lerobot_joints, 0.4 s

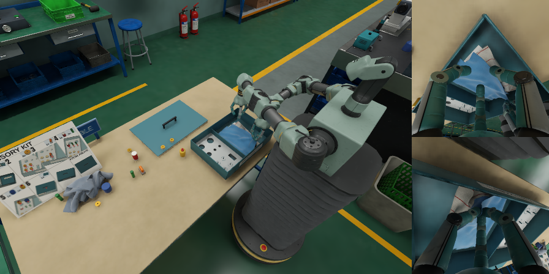R joints 60 35 -90 121 -137 81 161, 351 -50 75, -6 34 -94, 18 93 33, 0, tips 0 -8 149, 7 6 149, -4 5 146. L joints 79 -24 -110 21 -113 103 -94, 541 -100 104, -12 14 -98, -32 -94 -9, 40, tips 0 28 147, 24 -14 146, -24 -14 146. Torso joints 455. Base. Camera 18 794 1062, 42 -48 -77, -70 -71 5
{"right_j1.pos": 60.5, "right_j2.pos": 35.3, "right_j3.pos": -89.9, "right_j4.pos": 120.6, "right_j5.pos": -137.5, "right_j6.pos": 80.7, "right_j7.pos": 161.4, "right_grip.pos": 0, "right_thumb_x.pos": 0.0, "right_thumb_y.pos": -8.3, "right_thumb_z.pos": 148.9, "right_index_x.pos": 6.6, "right_index_y.pos": 6.4, "right_index_z.pos": 148.5, "right_middle_x.pos": -3.8, "right_middle_y.pos": 4.8, "right_middle_z.pos": 146.4, "left_j1.pos": 78.6, "left_j2.pos": -24.0, "left_j3.pos": -109.7, "left_j4.pos": 21.3, "left_j5.pos": -112.5, "left_j6.pos": 102.6, "left_j7.pos": -94.1, "left_grip.pos": 28, "left_thumb_x.pos": 0.0, "left_thumb_y.pos": 28.0, "left_thumb_z.pos": 146.6, "left_index_x.pos": 24.0, "left_index_y.pos": -14.0, "left_index_z.pos": 146.4, "left_middle_x.pos": -24.4, "left_middle_y.pos": -13.9, "left_middle_z.pos": 146.4, "t1.pos": 454.7, "forward.pos": 0.0, "left.pos": 0.0, "turn_left.pos": 0.0}

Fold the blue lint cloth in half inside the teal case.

{"right_j1.pos": 61.6, "right_j2.pos": 34.6, "right_j3.pos": -89.3, "right_j4.pos": 121.3, "right_j5.pos": -136.8, "right_j6.pos": 82.1, "right_j7.pos": 162.0, "right_grip.pos": 3, "right_thumb_x.pos": 0.0, "right_thumb_y.pos": 8.3, "right_thumb_z.pos": 139.9, "right_index_x.pos": -10.4, "right_index_y.pos": -5.8, "right_index_z.pos": 136.6, "right_middle_x.pos": 9.2, "right_middle_y.pos": -5.6, "right_middle_z.pos": 137.3, "left_j1.pos": 78.6, "left_j2.pos": -24.0, "left_j3.pos": -109.7, "left_j4.pos": 21.2, "left_j5.pos": -112.5, "left_j6.pos": 102.6, "left_j7.pos": -94.2, "left_grip.pos": 28, "left_thumb_x.pos": 0.0, "left_thumb_y.pos": 28.1, "left_thumb_z.pos": 146.6, "left_index_x.pos": 24.1, "left_index_y.pos": -13.5, "left_index_z.pos": 146.5, "left_middle_x.pos": -24.6, "left_middle_y.pos": -13.6, "left_middle_z.pos": 146.4, "t1.pos": 454.7, "forward.pos": 0.0, "left.pos": 0.0, "turn_left.pos": 0.0}
